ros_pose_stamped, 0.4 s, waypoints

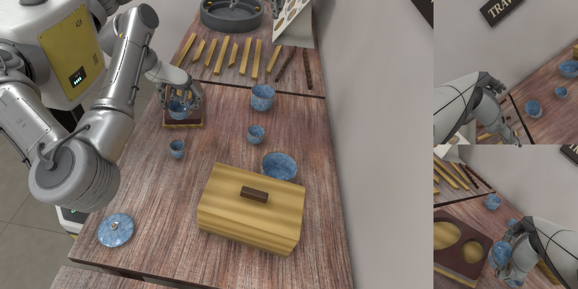R 467 -78 109, 3 0 -100, 98 21 3, 57, tips 12 12 134, 26 86 135, 6 86 135, -11 47 60. L 628 130 306, 0 0 -100, -100 0 0, 104, tips 9 10 133, 25 -112 135, 6 -113 135, -11 -113 131. Camera 682 -624 608, -12 64 -76, 98 22 3
right_pose: {position: {x: 0.4673, y: -0.0783, z: 0.1087}, orientation: {x: 0.629, y: 0.777, z: 0.010, w: 0.010}}
right_gripper: {position: 0.0572}
right_thumb: {thumb_x: 0.0123, thumb_y: 0.0124, thumb_z: 0.1339}
right_index: {index_x: 0.0257, index_y: 0.0856, index_z: 0.1354}
right_middle: {middle_x: 0.0064, middle_y: 0.0860, middle_z: 0.1351}
right_ring: {ring_x: -0.0108, ring_y: 0.0469, ring_z: 0.0602}
left_pose: {position: {x: 0.6276, y: 0.1299, z: 0.3058}, orientation: {x: 0.707, y: -0.707, z: -0.001, w: 0.000}}
left_gripper: {position: 0.1037}
left_thumb: {thumb_x: 0.0088, thumb_y: 0.0100, thumb_z: 0.1331}
left_index: {index_x: 0.0249, index_y: -0.1124, index_z: 0.1349}
left_middle: {middle_x: 0.0065, middle_y: -0.1126, middle_z: 0.1353}
left_ring: {ring_x: -0.0113, ring_y: -0.1132, ring_z: 0.1313}

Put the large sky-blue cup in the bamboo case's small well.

right_pose: {position: {x: 0.4549, y: -0.0209, z: 0.0883}, orientation: {x: 0.628, y: 0.778, z: 0.012, w: 0.008}}
right_gripper: {position: 0.0422}
right_thumb: {thumb_x: 0.0128, thumb_y: 0.0254, thumb_z: 0.1329}
right_index: {index_x: 0.0248, index_y: 0.0792, index_z: 0.1347}
right_middle: {middle_x: 0.0064, middle_y: 0.0794, middle_z: 0.1336}
right_ring: {ring_x: -0.0108, ring_y: 0.0463, ring_z: 0.0603}
left_pose: {position: {x: 0.6272, y: 0.1311, z: 0.3056}, orientation: {x: 0.707, y: -0.707, z: 0.000, w: 0.000}}
